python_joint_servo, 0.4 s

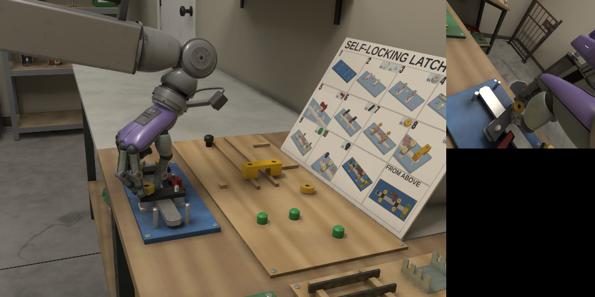R joints -64 78 217 -14 -112 158, 357 501 47, 1 0 -100, -10 -100 0, 20, tips 16 29 122, 24 63 123, 6 64 123, -8 29 64, -17 31 57. Torso joints 705. Base. Camera 920 86 376, -64 68 -35, 72 69 3
arm.servo_j([-1.113, 1.354, 0.217, -0.236, -1.953, 2.763])
arm.gripper.move(0.020)
arm.move_thumb(0.016, 0.029, 0.122)
arm.move_index(0.024, 0.063, 0.123)
arm.move_middle(0.006, 0.064, 0.123)
arm.move_ring(-0.008, 0.029, 0.064)
arm.move_little(-0.017, 0.031, 0.057)
torso.move(0.705)
base.move(0.000, 0.000, 0.000)

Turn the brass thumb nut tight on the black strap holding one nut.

arm.servo_j([-1.101, 1.354, 0.221, -0.199, -1.970, 2.812])
arm.gripper.move(0.023)
arm.move_thumb(0.016, 0.027, 0.121)
arm.move_index(0.024, 0.066, 0.123)
arm.move_middle(0.006, 0.067, 0.123)
arm.move_ring(-0.008, 0.029, 0.063)
arm.move_little(-0.016, 0.031, 0.058)
